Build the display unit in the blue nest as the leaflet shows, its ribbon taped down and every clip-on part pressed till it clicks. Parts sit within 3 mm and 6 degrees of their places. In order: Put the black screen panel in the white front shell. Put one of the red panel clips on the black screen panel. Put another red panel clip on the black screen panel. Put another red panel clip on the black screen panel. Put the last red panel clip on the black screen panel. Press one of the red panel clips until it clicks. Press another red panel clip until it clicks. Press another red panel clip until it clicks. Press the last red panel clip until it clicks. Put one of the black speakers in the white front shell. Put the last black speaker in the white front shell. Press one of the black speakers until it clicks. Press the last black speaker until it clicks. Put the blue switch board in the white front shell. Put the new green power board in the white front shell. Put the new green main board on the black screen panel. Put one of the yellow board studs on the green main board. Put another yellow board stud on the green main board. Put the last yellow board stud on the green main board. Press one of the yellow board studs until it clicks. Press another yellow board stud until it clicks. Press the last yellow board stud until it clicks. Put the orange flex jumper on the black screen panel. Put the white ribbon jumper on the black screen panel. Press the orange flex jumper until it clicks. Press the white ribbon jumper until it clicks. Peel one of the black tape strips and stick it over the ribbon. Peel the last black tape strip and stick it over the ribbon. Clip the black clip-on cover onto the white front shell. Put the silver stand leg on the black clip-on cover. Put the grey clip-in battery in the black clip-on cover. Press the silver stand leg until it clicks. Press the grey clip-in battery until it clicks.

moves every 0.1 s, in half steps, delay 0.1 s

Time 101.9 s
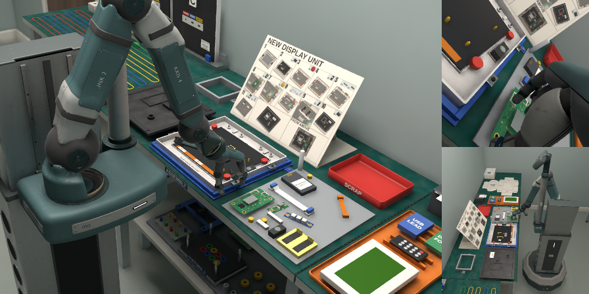C533 R518712534512598486578500563037t515511624i515582625m507544574e459579505

B552500500
B557500500
B557500501
B552500501
B543500500
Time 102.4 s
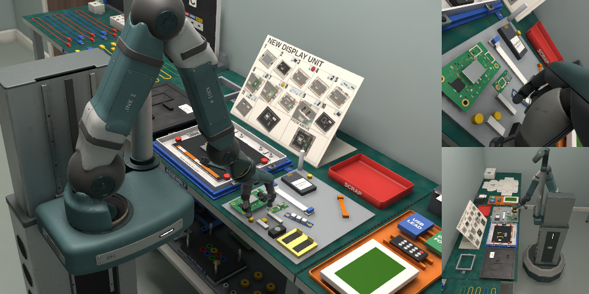C533 R536712510512598486578500563037t515511624i515582625m507544574e476579481

B531500500
B516500500
hold
hold
hold
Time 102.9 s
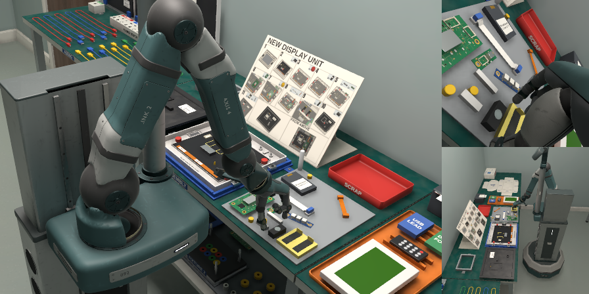C533 R541712504512598486578500563037t515511624i515582625m507544574e482579474

hold
hold
hold
R512518507
R521536513502502501500
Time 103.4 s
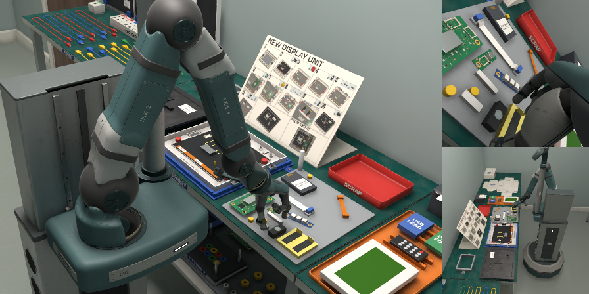C533 R542713504512598486578500563037t515511624i515582625m507544574e484580475

R517542511
R505536504
R500520500
hold
hold
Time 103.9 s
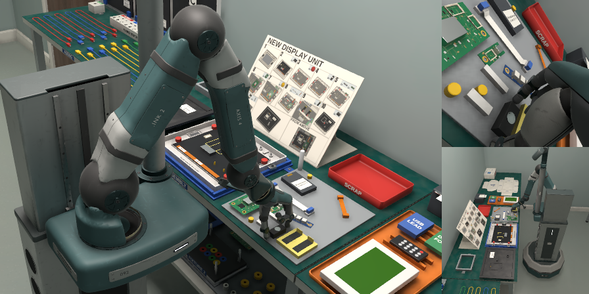C533 R544721505511598486578500562037t515511624i515582625m507544574e492585479

hold
Rt500505500i500495500
hold
Ri500495500
Rt500504500i500495500
Ri500495500
